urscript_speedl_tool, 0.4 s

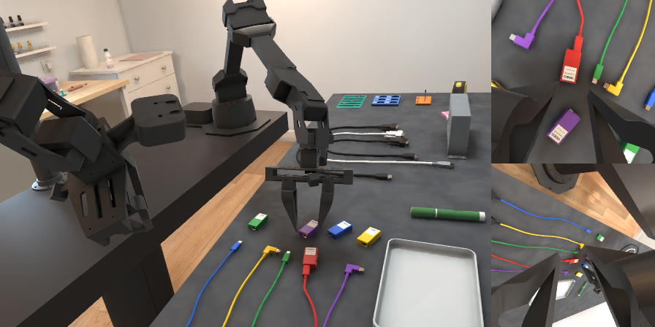R -158 241 402, 21 86 48, -31 -40 86, 30. L 58 398 563, -14 92 -37, -96 -3 27, 34. Camera 1225, -6 42 90, 99 13 0

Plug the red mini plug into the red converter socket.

speedl(in_tool([0.001, 0.000, 0.000, 0.00, 0.00, 0.00]), a=5) # right
rq_move(141) # right
speedl(in_tool([-0.016, 0.039, -0.198, 0.01, 0.03, 0.00]), a=5) # left
rq_move(124) # left
